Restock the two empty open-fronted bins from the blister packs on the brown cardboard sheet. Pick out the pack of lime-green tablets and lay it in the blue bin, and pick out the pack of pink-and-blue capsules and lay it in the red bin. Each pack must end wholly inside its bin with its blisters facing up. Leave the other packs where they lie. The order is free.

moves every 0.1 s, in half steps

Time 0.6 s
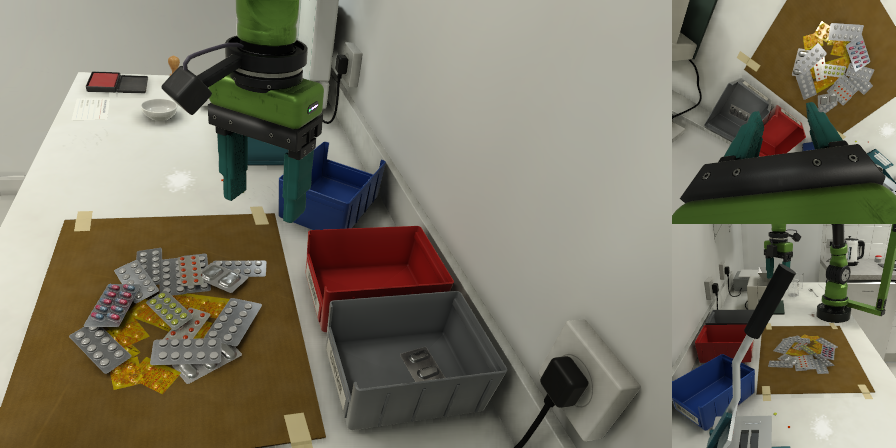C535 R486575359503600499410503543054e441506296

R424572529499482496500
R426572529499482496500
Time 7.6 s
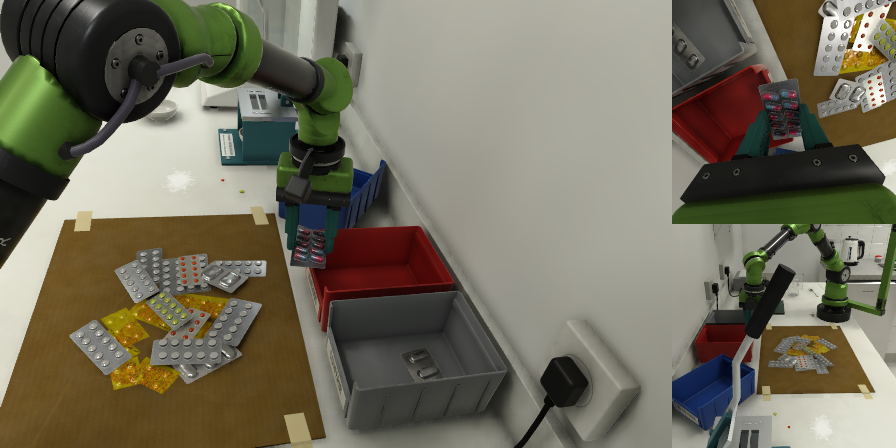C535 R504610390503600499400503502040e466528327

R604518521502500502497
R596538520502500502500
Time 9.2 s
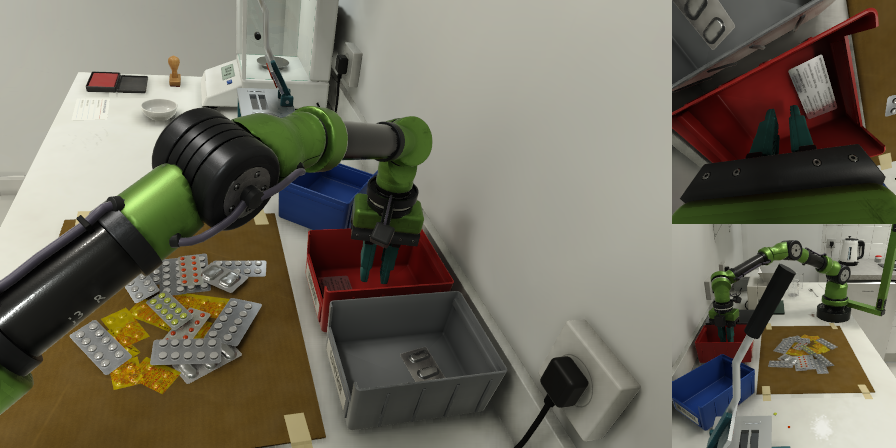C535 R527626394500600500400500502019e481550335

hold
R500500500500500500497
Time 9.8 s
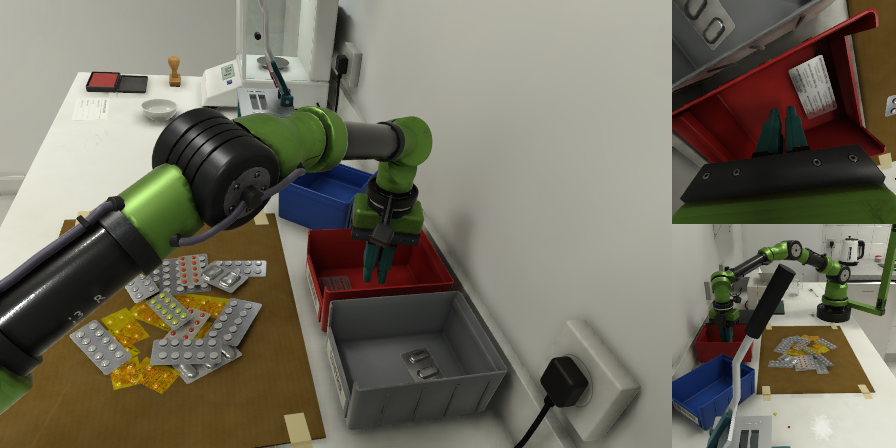C535 R527626394500600500400500502010e481550335

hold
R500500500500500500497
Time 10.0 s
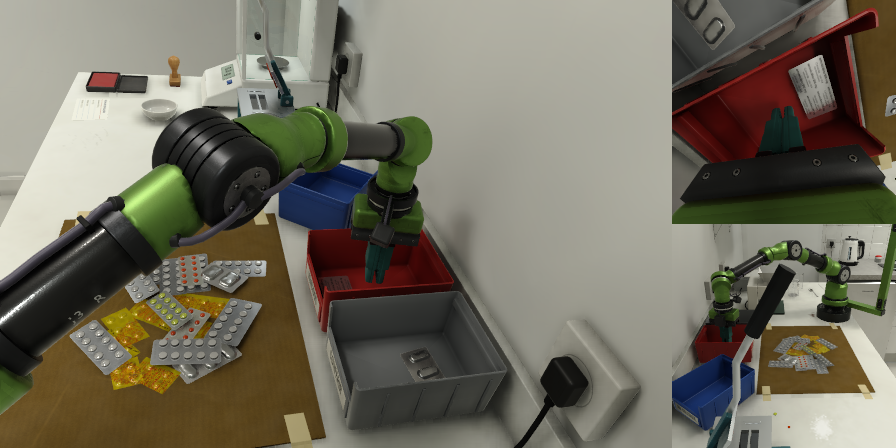C535 R527626394500600500400500502005e481550335

R492502497500496500519
R476506485500484500500
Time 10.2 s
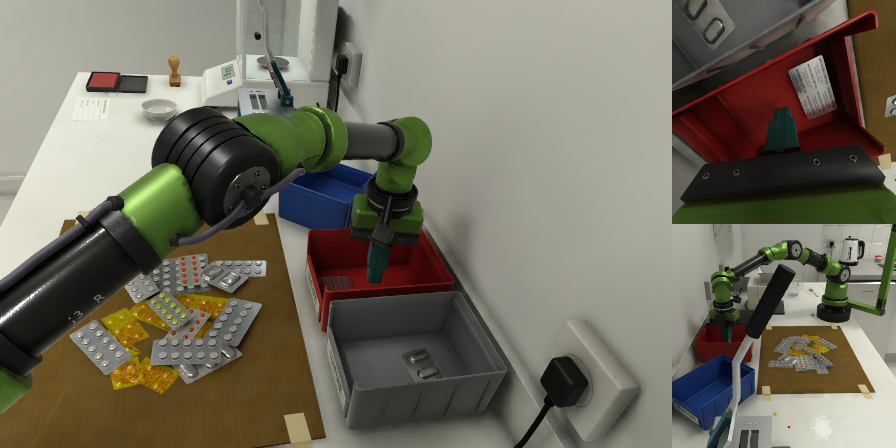C535 R527626394500600500400500501000e480550334

R462510477500476500500
R454512473500472500500
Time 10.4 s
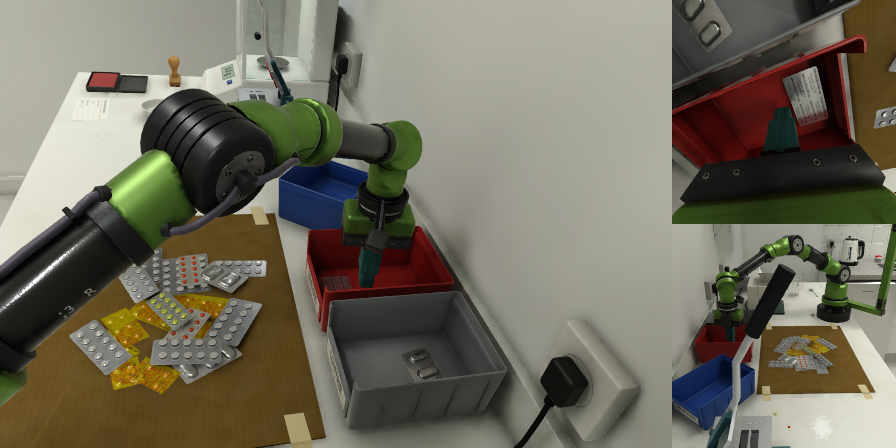C535 R523627392500600500400500492003e479545332

R456516474500474500500
R469524480500480500500
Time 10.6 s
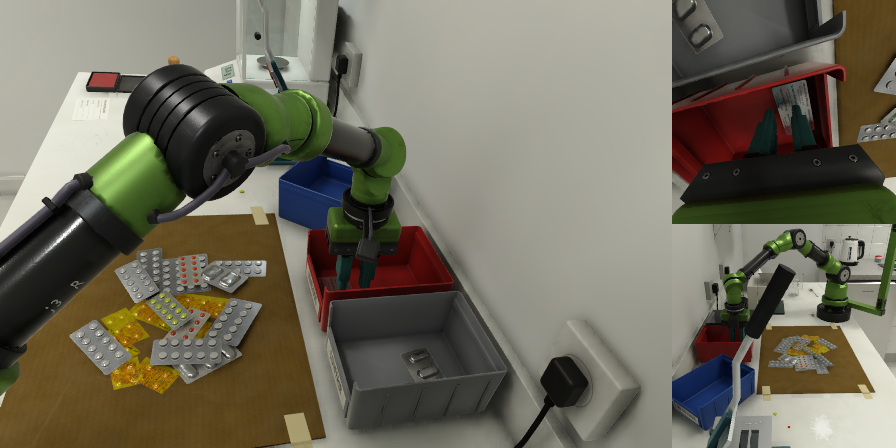C535 R518629389500600500402500482024e478540330

R484528489500490500500
R492524497500496502500
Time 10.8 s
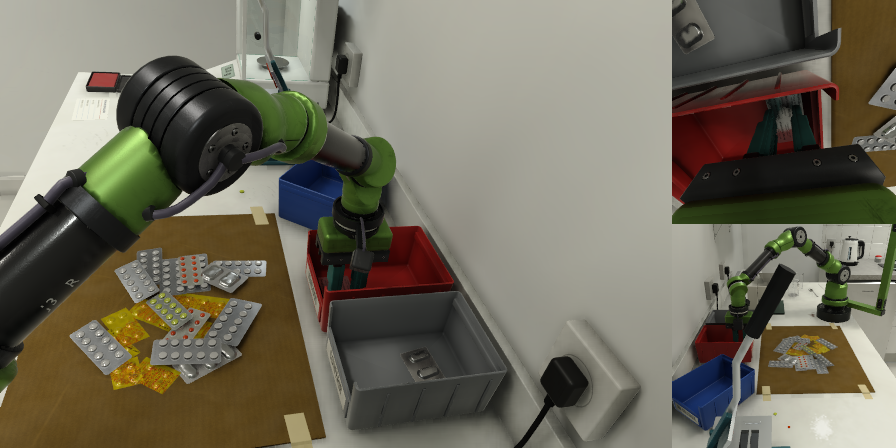C535 R516632388501600500402501478024e478539329

R498518500
hold
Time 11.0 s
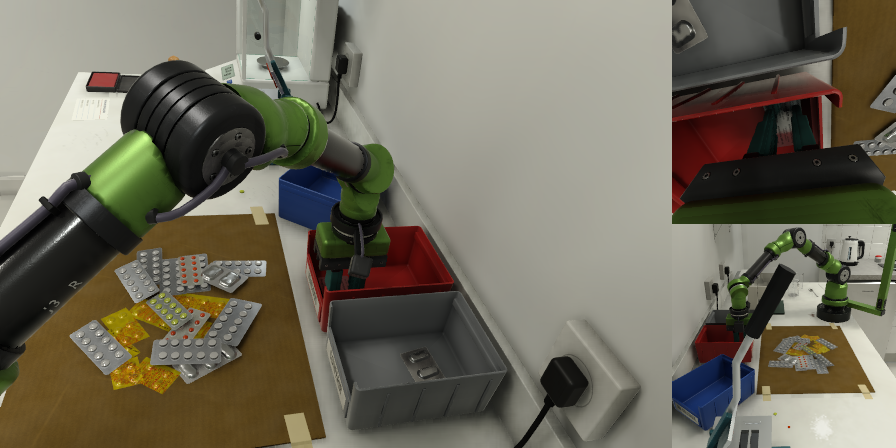C535 R516633388500600500403500477023e478540329

R500506500
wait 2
R502504500500506500500
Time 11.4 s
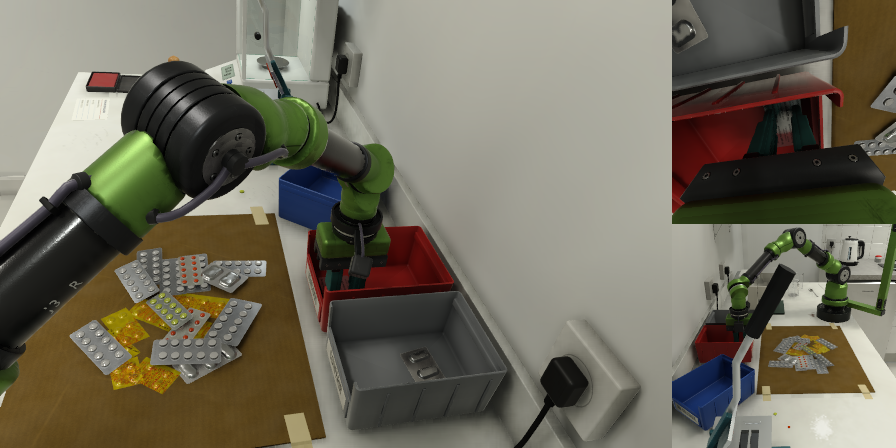C535 R516633388500600500403500478023e478540329

R506504503500516500500
R511502504500526500500
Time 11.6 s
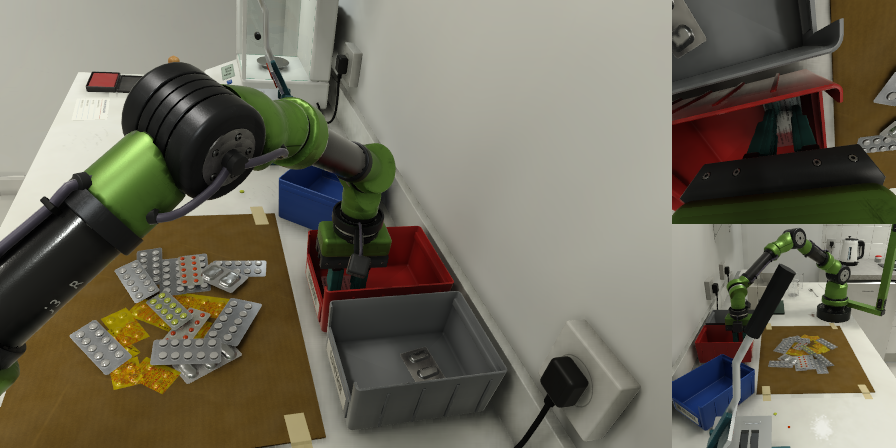C535 R517633388500600500401500485023e478541330

R513502504500534500500
R517502507500544500500
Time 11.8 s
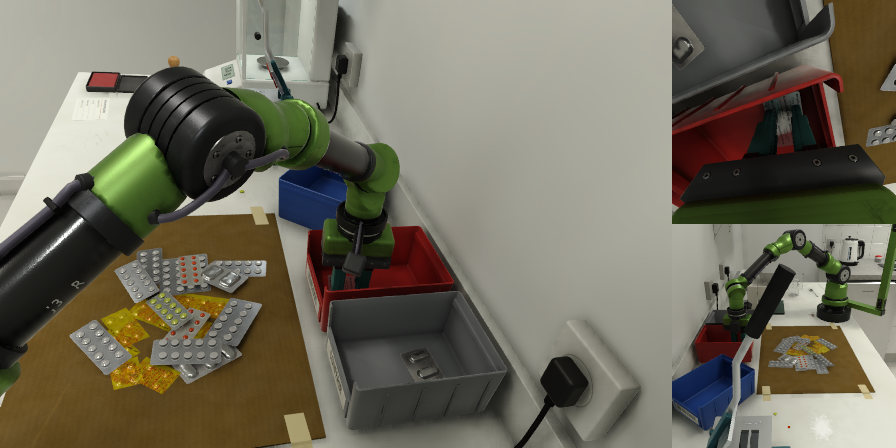C535 R518633389500600500400500498023e478542331

R519502509500550500500
R521502510500552500500
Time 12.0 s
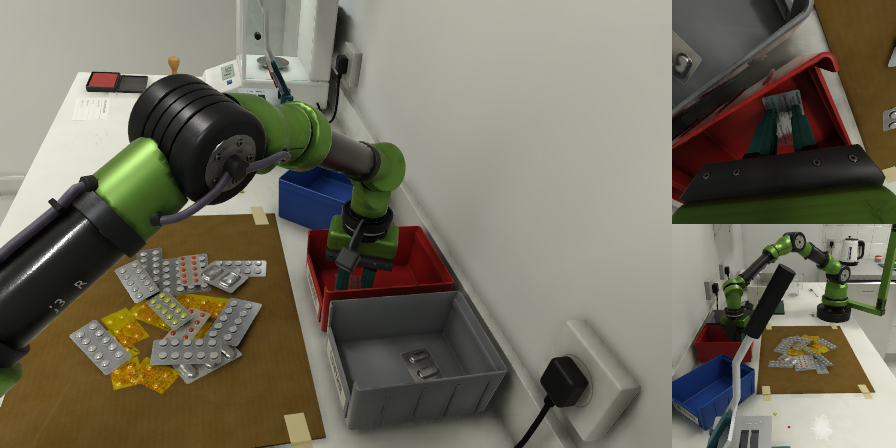C535 R520633390500600500401500517024e478543332

R523502510500554500500
R523502510500556500500
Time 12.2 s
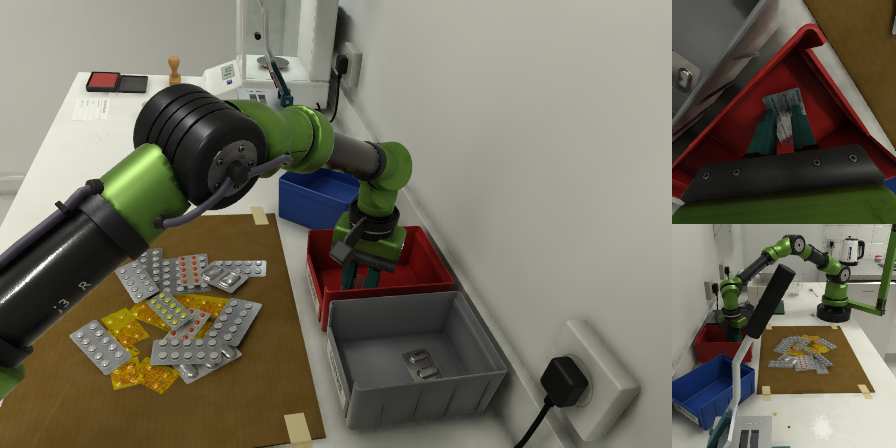C535 R523633391500600500407500537024e478545334

R523502510500556500500
R520502512500554500500
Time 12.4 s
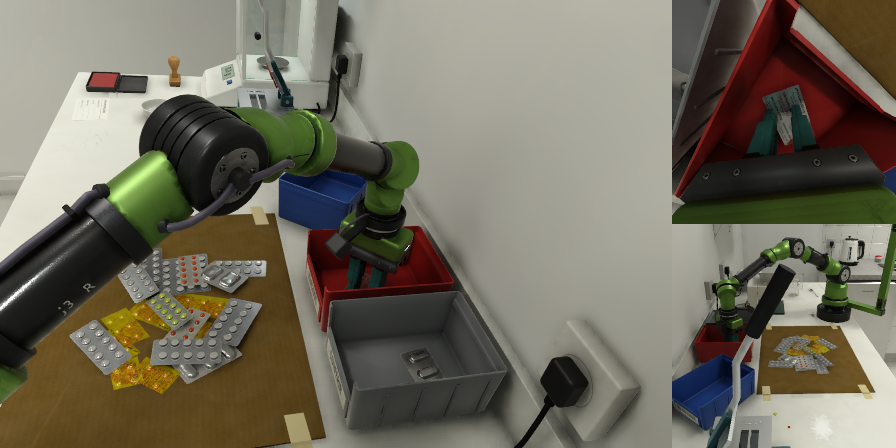C535 R525633392500600500417500555024e478548335

R521502510500554500500
R521502510500554500500
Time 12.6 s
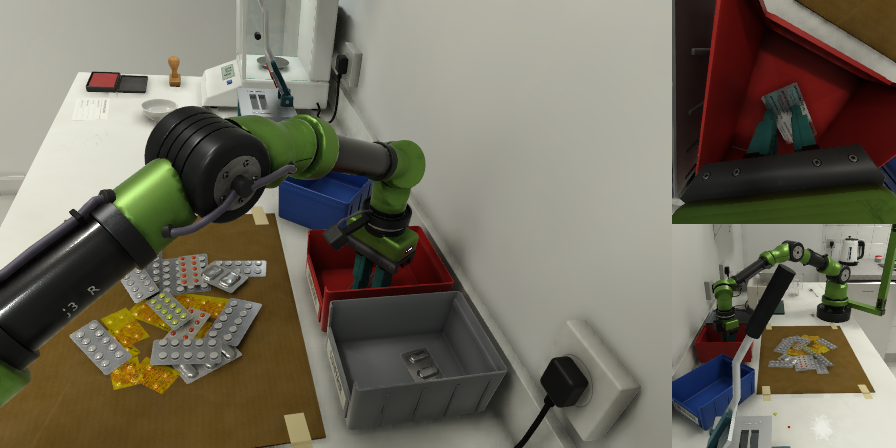C535 R527633393500600500429500571024e479551337

R523502510500554500500
R521502510500552500500
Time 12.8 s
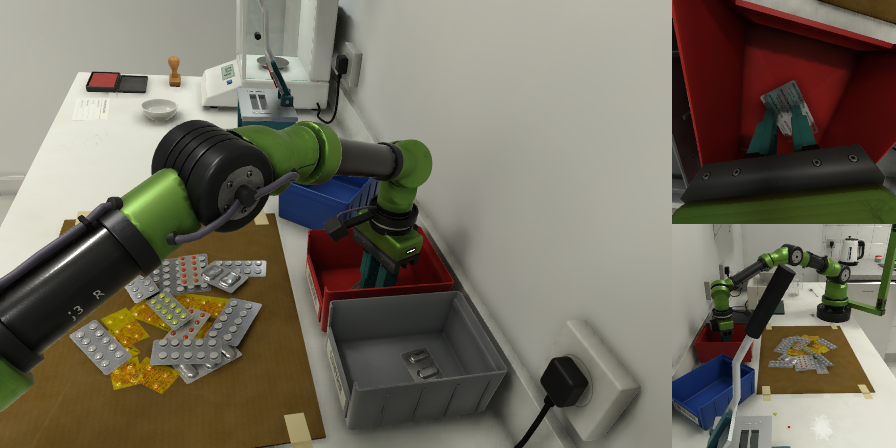C535 R529633394500600500445500583024e479554338

R519502509500548500500
R515502507500542500500
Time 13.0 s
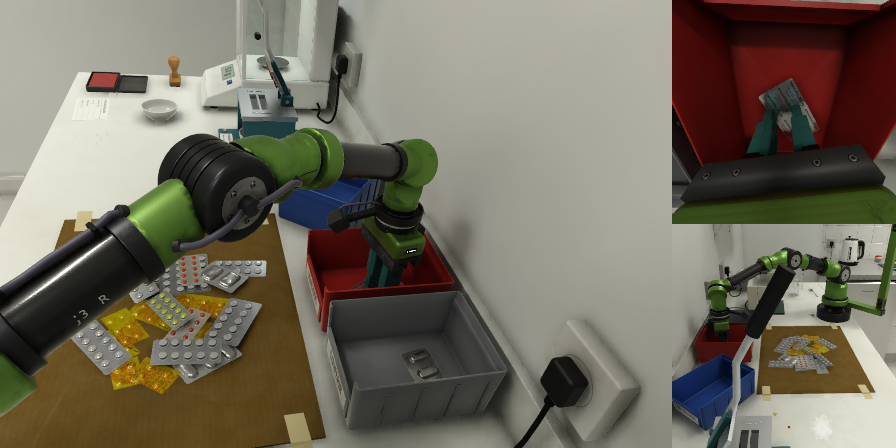C535 R531633395500600500460500592024e480557339

R513502506500534500500
R511502504500526500500
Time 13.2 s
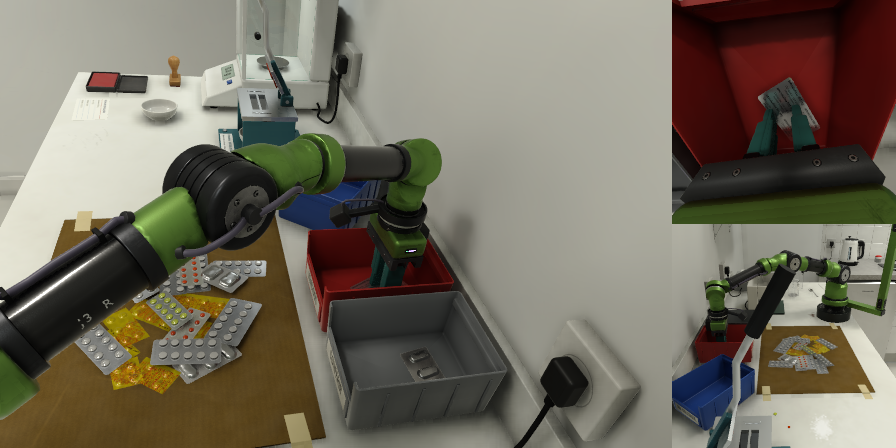C535 R532633396500600500471500596024e480560340

R508502503500518498500
R504498501500510500500
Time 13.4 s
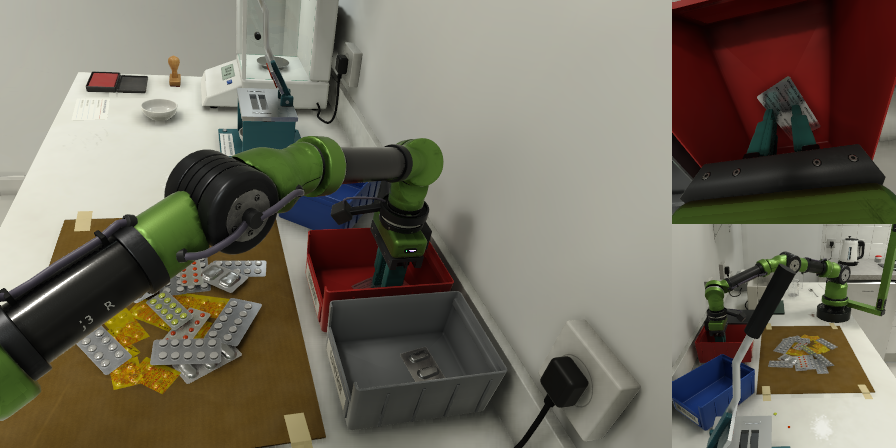C535 R533633396500600500477500597024e481561340

R502494500
R502486500
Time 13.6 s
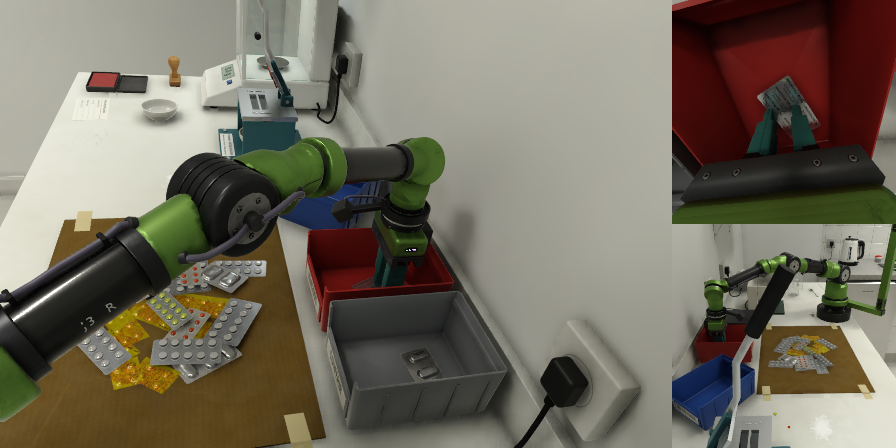C535 R533633396499600500477500597024e481562340

R500480500
R500484500
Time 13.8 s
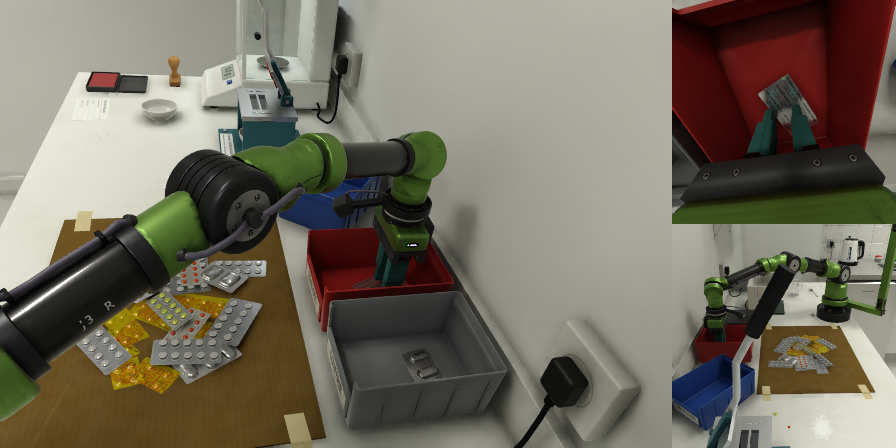C535 R533630396500600500477500597024e481561340

hold
hold
hold
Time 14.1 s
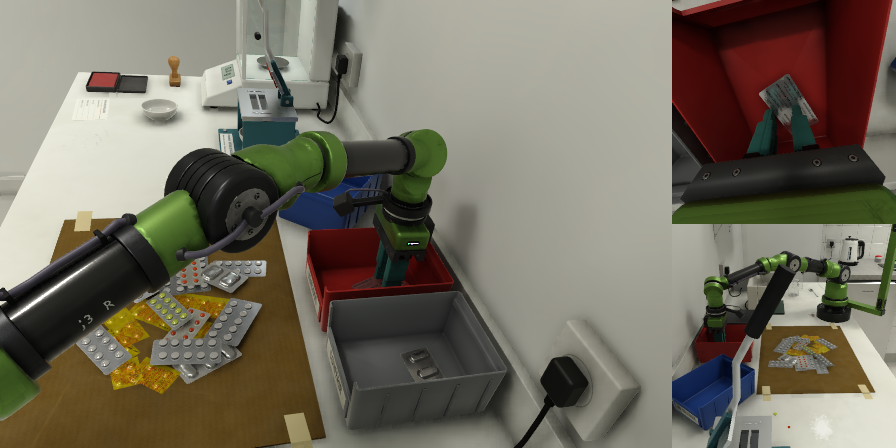C535 R533630396500600500477500597024e481561340

R494500499500488500536
R488500498500476500500
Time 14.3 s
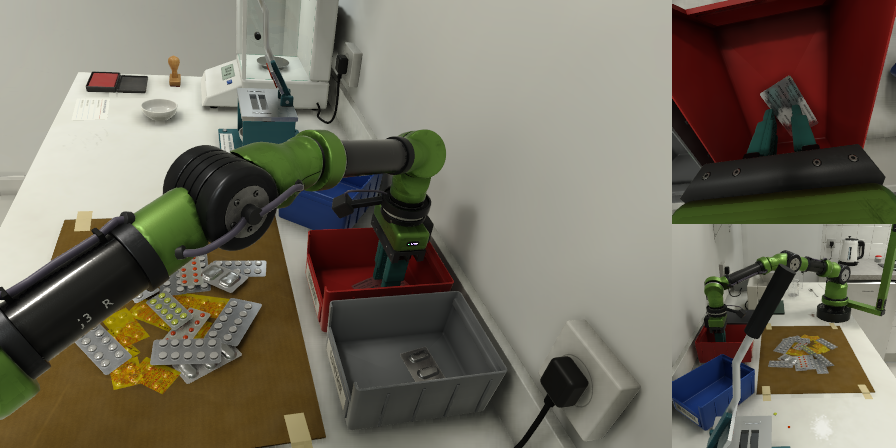C535 R532630396500600500472500596024e480560340

R482500497500468498500
R481502494500464500500
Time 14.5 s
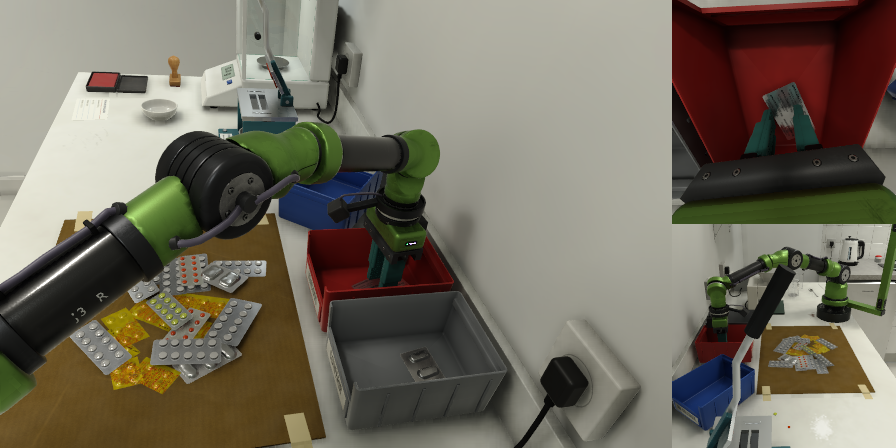C535 R530630395500600500460500592035e479557339

R481504494500464500500
R483506495500466500500
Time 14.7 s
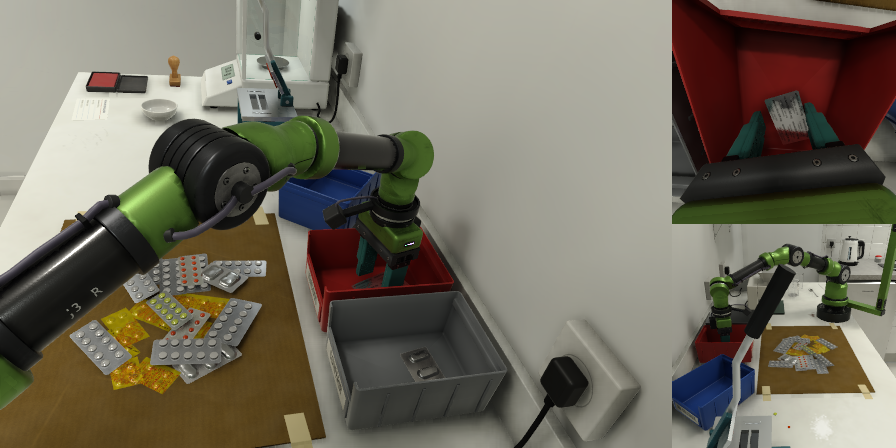C535 R528631395500600500448500586060e478554339

R487508496500474500500
R492510499500484500500
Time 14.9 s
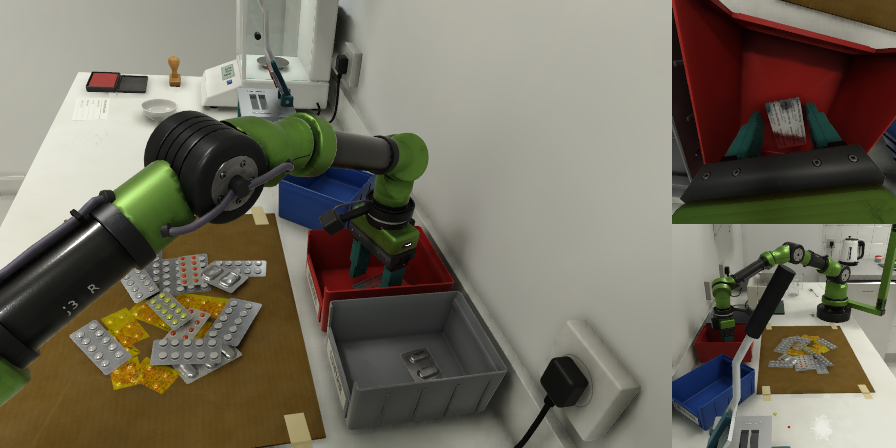C535 R527632394500600500441500581060e478552338

R498514500
R500514500
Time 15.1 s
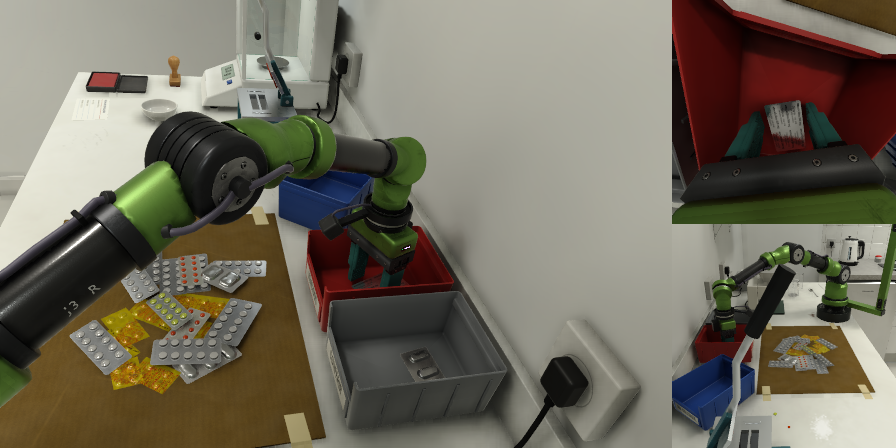C535 R527633394500600500439500580060e478552338

R500512500
R500508500
